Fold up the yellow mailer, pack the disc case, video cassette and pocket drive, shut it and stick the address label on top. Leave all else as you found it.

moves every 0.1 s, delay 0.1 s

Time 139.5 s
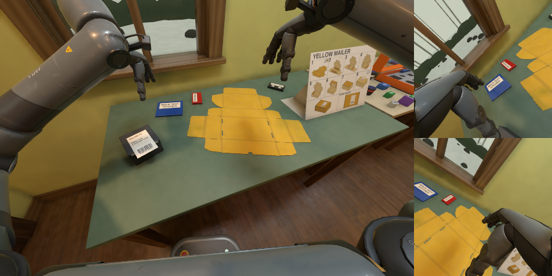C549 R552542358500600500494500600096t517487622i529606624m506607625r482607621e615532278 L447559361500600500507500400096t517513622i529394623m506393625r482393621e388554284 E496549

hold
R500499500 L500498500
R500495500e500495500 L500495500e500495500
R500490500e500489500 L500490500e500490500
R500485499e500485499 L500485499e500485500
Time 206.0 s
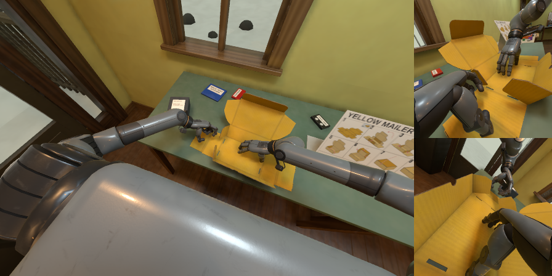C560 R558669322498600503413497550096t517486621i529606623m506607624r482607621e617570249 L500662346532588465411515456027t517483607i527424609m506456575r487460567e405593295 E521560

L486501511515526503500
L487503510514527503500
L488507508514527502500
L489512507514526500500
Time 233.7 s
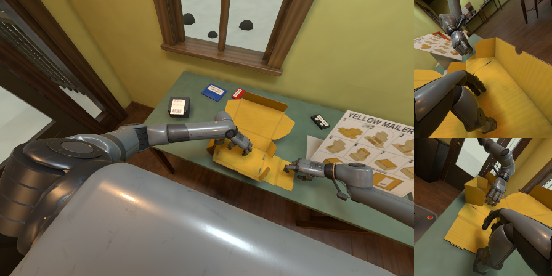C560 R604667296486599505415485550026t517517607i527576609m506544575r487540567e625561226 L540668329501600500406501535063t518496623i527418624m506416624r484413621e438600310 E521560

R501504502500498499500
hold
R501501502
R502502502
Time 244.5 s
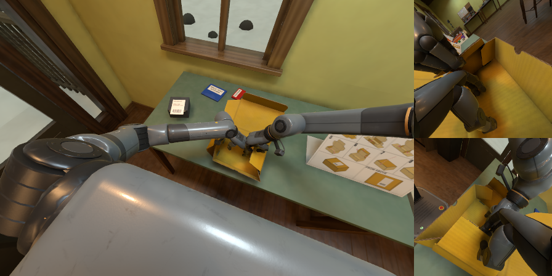C560 R556647318528595487415531543000t517533606i524552610m506545563r486543556e607532273 L540669329501600501407501536063t518496623i527418624m506416624r484413621e438600310 E521560

hold
hold
Rt504522490i498477477
R498504500e509515492
R498504500499498502500e515525486
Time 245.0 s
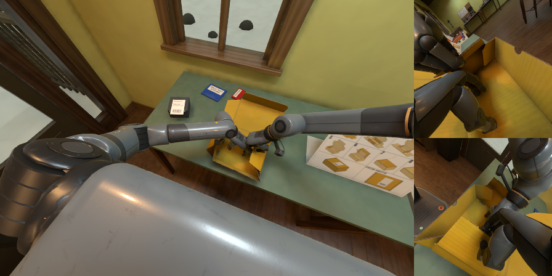C560 R556647318528595487415530543000t517533606i524552610m506545563r486543556e607532273 L540669329501600501407501536063t518496623i527418624m506416624r484413621e438600310 E521560

Re516527484
Re514530484
Re512532483
Re511532482
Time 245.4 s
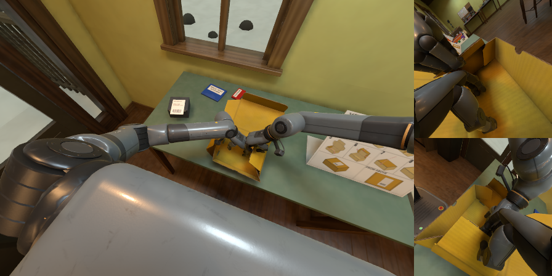C560 R556647318527595488415530542000t517533606i524551610m506545563r486543556e613541267 L540668329501600501407501536063t518496623i527418624m506416624r484413621e438599310 E521560

Ri499477476e509534481
Re506535482
Re504534482
Rt505522491e502533482
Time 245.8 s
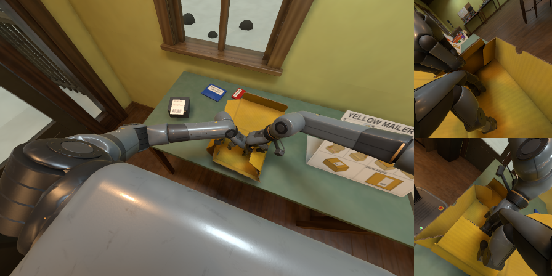C560 R556647318527595488415530542000t517533606i524551610m506545563r486543556e616555259 L540668329501600501407501536063t518496623i527418624m506416624r484413621e438600310 E521560

R499504500e499534483
Re497535482
R499504500e494536483
Re492536482
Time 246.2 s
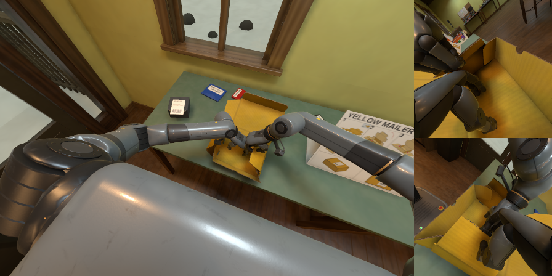C560 R556647318527595488415530542000t517532606i524551610m506545563r486543556e616569252 L540669329501600501407501536063t518496623i527418624m506416624r484413621e438600310 E521560

Ri499477475e489537482
Re486537483
Re483536483
R500504500e479536484
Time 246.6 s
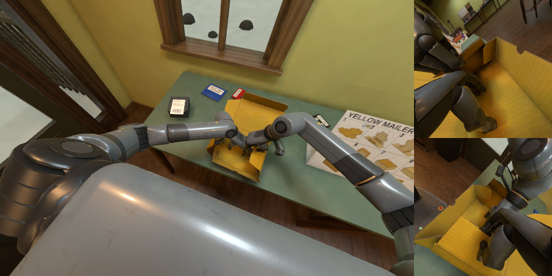C560 R556647318527595488414530542000t517532606i524551610m506545563r486543556e612583246 L540668329501600501407501536063t518496623i527418624m506416624r484413621e438600310 E521560

Re476535485
Re472534486
Re469532487
Re467530488
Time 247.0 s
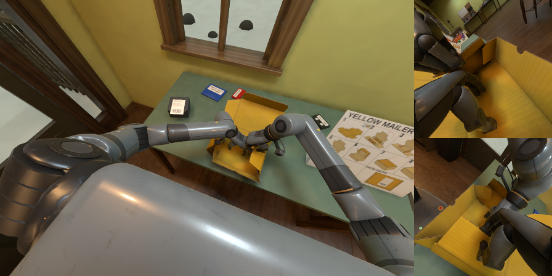C560 R556647318527595488414530542000t517532606i524551610m506545563r486543556e602598240 L540668329501600501407501536063t518496623i527418624m506416624r484413621e438600310 E521560

Rt504519494i499479481e465527490
R501504500t501508498i499490492 L497518500t499497501
R502504499t500499500i500499500 Li500495501m500497501
R504504498t500499500i500501500 L497517500t499498501m500496501r500499500
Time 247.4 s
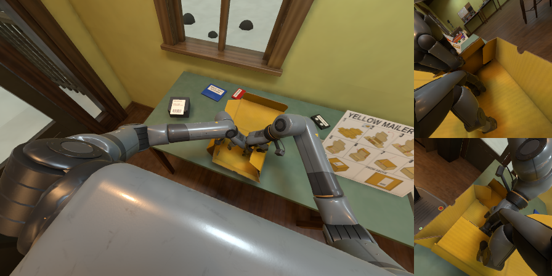C560 R556647318527595488414530542000t517532606i524551610m506545563r486543556e590608236 L540669329501600501407501536063t518496623i527417624m506416624r484413621e439600310 E521560

R505502498t500498500i500501500 Li501494500m500496500
R506497498t500498500i500502499 L497516500t498498500i501493500m500495500
R508492497500500501500t501495500i501504499m500500501r500500501 Li501492500
R510482497501504502500t501489502i502516498m500499505r500499505 L497515500t498497500i501493500m500496500
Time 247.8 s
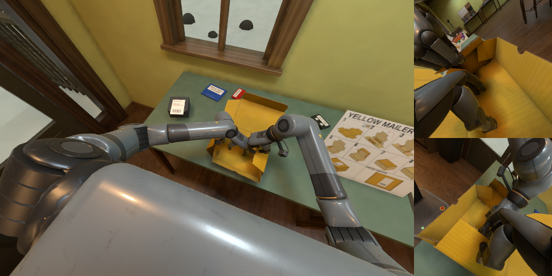C560 R558646317527596487414529541004t516529606i525554610m506545563r486543556e591608235 L540668329501600500407501536065t518496623i527416625m506413624r484412621e438600310 E521560

R511472496502509503500t501483503i502519499m500500506 L497514500t497497500i501492500
R508474496504517505500t500482509i502520500m500500506r500499505 L496509500499500499500
R504483497507525507500t500485513i502517507m500500506r500499505 L495502499t497497501i500495500m500499501
R500489497508529508500t500493511m500500505r500499505e482514468 L496490499t497497501i500499500m500500501
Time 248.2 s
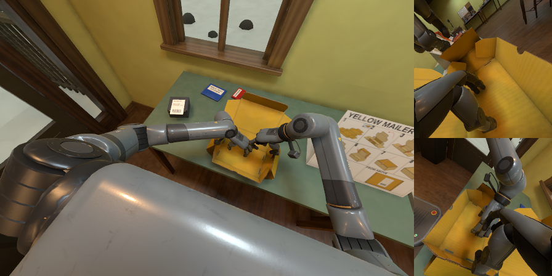C560 R561635314518598489422521559033t517511613i527575610m506544570r487542562e592607229 L539668328500600500406500535069t517494623i528408625m506409624r484412621e437600309 E521560

R498492496508530508500t500497504i501506505r500499504e474516467 L497477500i500503500m500501501
R497493495508530507500t500502498i500501502m500500502r500499502e473513467 L494463499500496499500t501501500i500504500m500502500
R497494495508529507500t500503495i500500501 L489455499500490500500
R499496497506519505500 L485451499500488500500i500502500
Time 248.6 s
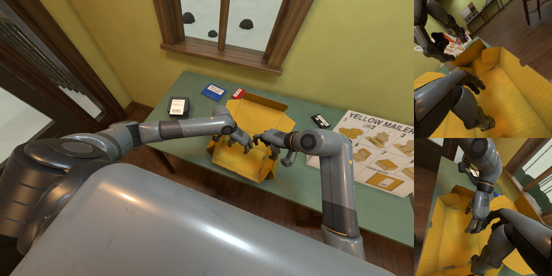C560 R559631312503600496456505590041t517507619i527584617m506544575r487540566e583613215 L537656327501600500405501531066t516493624i527411625m506411625r484412621e432597310 E521560

R500499499 L484450499499487500500
R500501501500501500500 L487456500499488501500
R500502501 L490466500499491501500
L494480499500495501500
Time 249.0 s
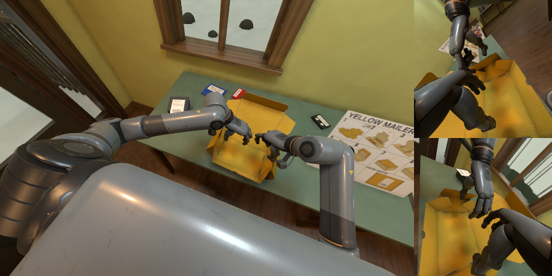C560 R559630312499600500467500594039t517509615i527584617m506544575r487540567e578615209 L531635327501600500401501513066t516494624i527412625m506411625r484412621e422593309 E521560

L498493499
hold
hold
hold
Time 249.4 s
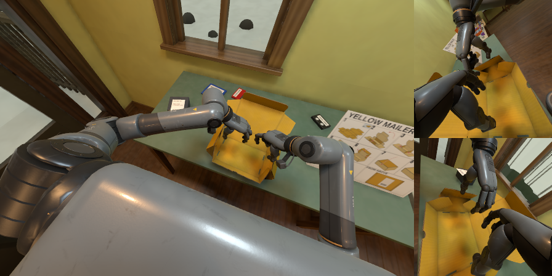C560 R559630312499600500467500594039t517508615i527584617m506544575r487540567e578615210 L530632327501600500401501510066t516494624i527412625m506411625r484412621e420592310 E521560

hold
R500500499
R499499497
L500501500
hold
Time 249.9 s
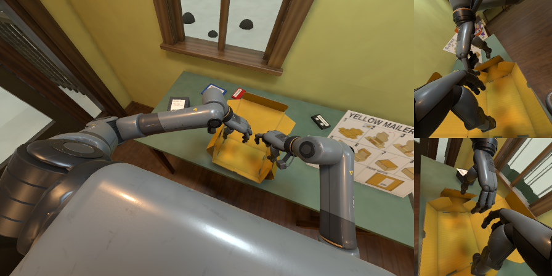C560 R559630311499600500467500594039t517508615i527584617m506544575r487540567e578615209 L530632327501600500401501510066t516494624i527412625m506411625r484412621e420592310 E521560

hold
hold
R499499500501500500500
R499497502502499499500
R498494505504498499500
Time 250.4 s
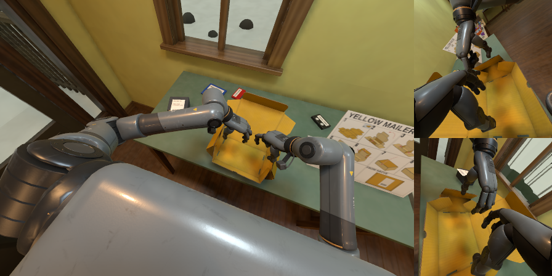C560 R559630311499600500467500594039t517508615i527584617m506544575r487540567e578615209 L530632327501600500401501510066t516494624i527412625m506411625r484412621e420592309 E521560

R497490508507496498500
R496486510510495497500e506498501
R495482512512494497500e508497501
R493477514515492497500e507497502
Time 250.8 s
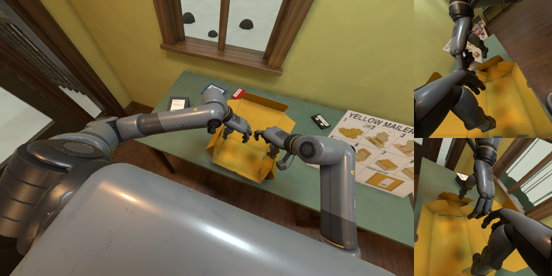C560 R558626315503599510461491592039t517508615i527584617m506544575r487540567e579614209 L530632327501600500401501510066t516494624i527412625m506411625r484412621e420592309 E521560

R491472515517490495500e508497501
R489469514519488494500e509496501
R486467511521486493500e510495499
R484469507521485493500e510495496
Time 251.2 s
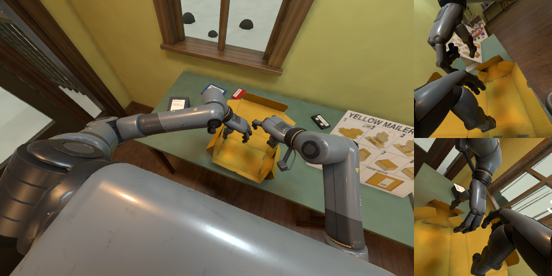C560 R554614322506593536447473580039t517508615i527584617m506544575r487540567e583613210 L530632327501600500401501510066t516494624i527412625m506411625r484412621e420592309 E521560

R484476502519485492500
R485483498517484492500
R486490494515484492500
R488496492513485492500e506495488
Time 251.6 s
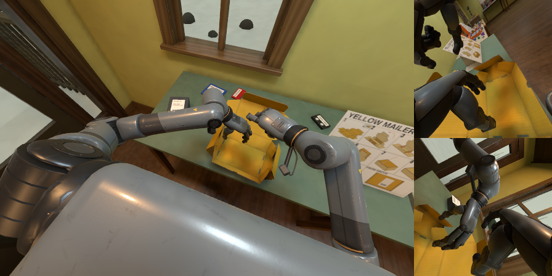C560 R547602324505578562426461555039t517508615i527584617m506544575r487540567e587610208 L530632327501600500401501510066t516494624i527412625m506411625r484412621e420592309 E521560

R489499490512486492500e504496487
R490500490512487492500e505494487
R492501490512487492500
R494501491513488492500
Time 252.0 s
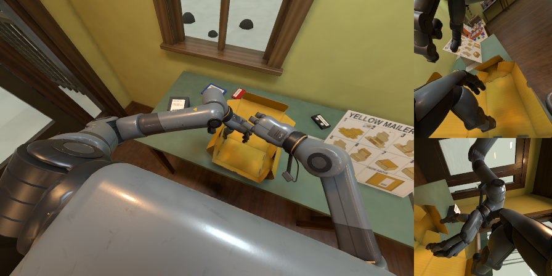C560 R542600321499564577412463530039t517508615i527584617m506544575r487540567e590607203 L530632327501600500401501510066t516494624i527412625m506411625r484412621e420592309 E521560

R497501491514490492500e506491485
R499501492514492493500e507489485
R502502493514494493500e506489485
R504502495514496493500e505489485
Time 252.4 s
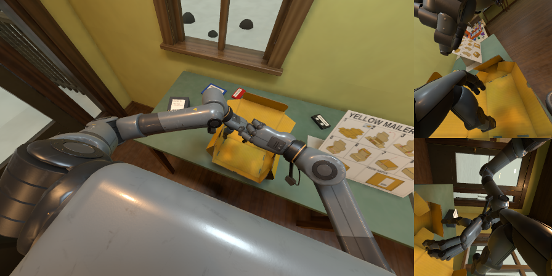C560 R540599317493548587405470509039t517508615i527584617m506544575r487540567e593603196 L530632327501600500401501510066t516494624i527412625m506411625r484412621e420592309 E521560

R507501496513499494500e503490485
R512499499513503498500e498493483
R517494502512508505500e489499482
R525489506509515513500e476507481
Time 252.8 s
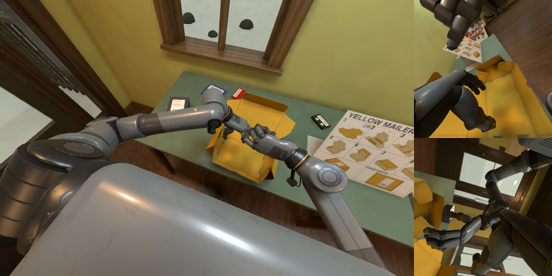C560 R543599316494530595403476502039t517508615i527584617m506544575r487540567e594599189 L530632327501600500401501510066t516494624i527412625m506411625r484412621e420592309 E521560

R533487508506520522500e463514482
R540492507502523527500e454517483
R544503503499525528500e448515484
R545515498496525528500e445512485
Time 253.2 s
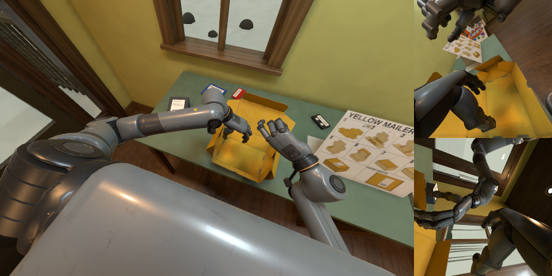C560 R558595319513524596418448524039t517508615i527584617m506544575r487540567e581604182 L530632327501600500401501510066t516494624i527412625m506411625r484412621e420592309 E521560

R542526493494524528500e444508488
R536535488492522527500
R527542486489519526500
R515546490485515526500e453503503
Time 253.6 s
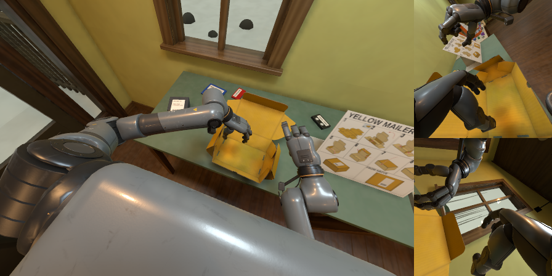C560 R577607316531542585459425552039t517508615i527584617m506544575r487540567e558607176 L530632327501600500401501510066t516494624i527412625m506411625r484412621e420592309 E521560

R499542500481507523500e469507512
R486530510480499517500e489511519 L500500500
R483518514481494511500e503512522
R483511512482492508500e510512523
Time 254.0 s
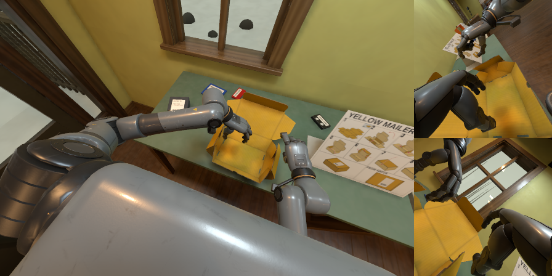C560 R578625314522572567490434574039t517508615i527584617m506544575r487540567e546610180 L530632327501600500401501510066t516494624i527412625m506411625r484412621e420592310 E521560

R483508509483492506500
R483506506484493504500
R484505503484493504500e512508521
R486503500484493503500e511507521
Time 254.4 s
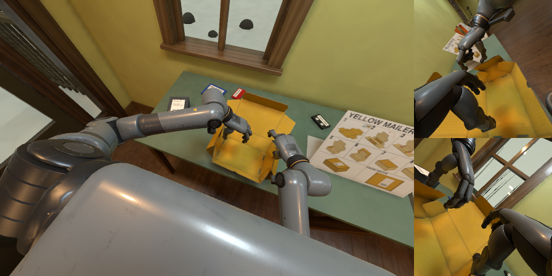C560 R569630318507588547486454588039t517508615i527584617m506544575r487540567e551614190 L529632327501600500401501510066t516494624i527412625m506411625r484412621e420592309 E521560

R488501498485493502500e511506520
R489501497487494501500e511505519
R491500496488494501500e510505518
R492499495488495500500e509504517
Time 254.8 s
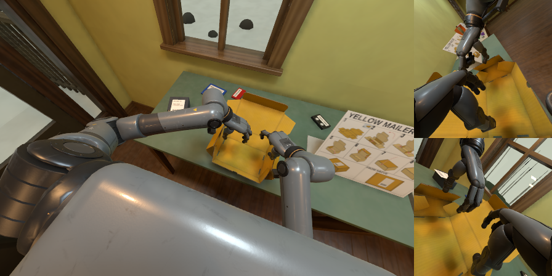C560 R563632317500596527478474594039t517508615i527584617m506544575r487540567e556617198 L529632327501600500401501510066t516494624i527412625m506411625r484412621e420592309 E521560

R493498495489495500500e508502516
R495498494490496500500e507501514
R496498494492497499500e506501512
R497497495493497499500e505501510
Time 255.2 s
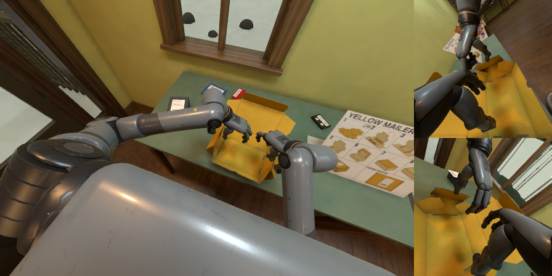C560 R560632314499599510471490595039t517508615i527584617m506544575r487540567e560618205 L530632327501600500401501510066t516494624i527412625m506411625r484412621e420592309 E521560

R498497496494497500500e504501509
R498498497496498500500
R499499498497499499500
R499499498
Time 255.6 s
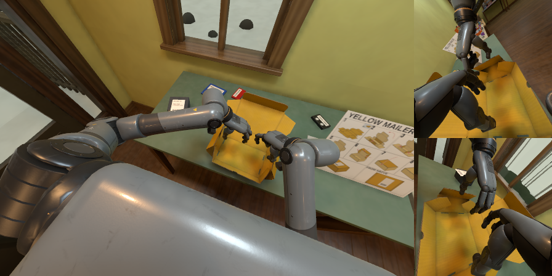C560 R559631312499600502467498594039t517508615i527584617m506544575r487540567e561619209 L529632327501600500401501510066t516494624i527412625m506411625r484412621e420592309 E521560

R500500499499500500500
hold
R500500500
hold
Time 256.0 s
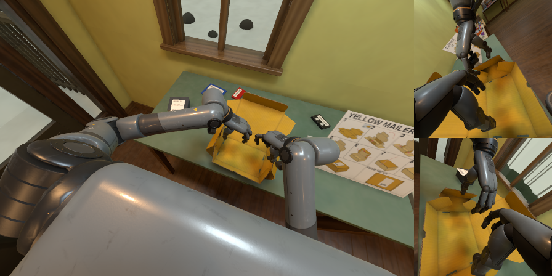C560 R559630311500600500467500594039t517508615i527584617m506544575r487540567e562619209 L529632327501600500401501510066t516494624i527412625m506411625r484412621e420592309 E521560

hold
Rt500499501i500502502m500500502
Rt500494505i501509506m500502517r500499510
Rt500486507i501516507m500521539r500508535
Rt500483505i501517504m500545545r498533551
Rt500486501i501509501m500554531r496559542
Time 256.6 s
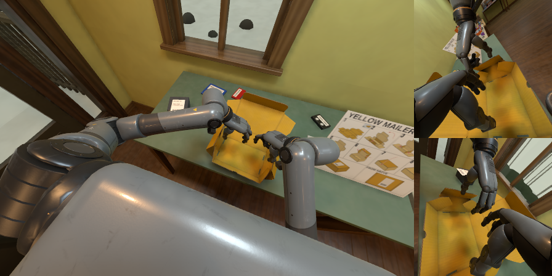C560 R559630311500600500467500594060t517498622i528598624m506553605r487541591e562619209 L529632327501600500401501510066t516494624i527412625m506411625r484412621e420592309 E521560

Rt500492500i500505500m500543511r496554520
Rm500524500r497536502
Ri500502500r498516498
Ri500501500
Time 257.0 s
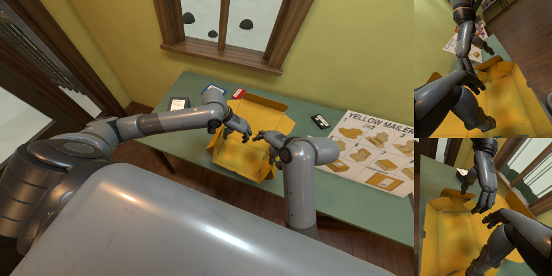C560 R559630311500600500467500594096t517487622i529606623m506605625r482602622e562619209 L530632327501600500401501510066t516494624i527412625m506411625r484412621e420592309 E521560

Rm500501500
R498503499500502502500t500510501i500496501m500495500r500495500e501500496 L496500505497496499500t500506500i500495500m500495500r500495500
R494510497501509505500t500516501i499491501m500489500r501489500e500498484 L487502518490488498500t500511500i501489500m500490500r499489500
R490516496502515508500t500516501i499489501m500488500r501488500e494497475 L479504530484481497500t501516499i501489501m500485500r499488500
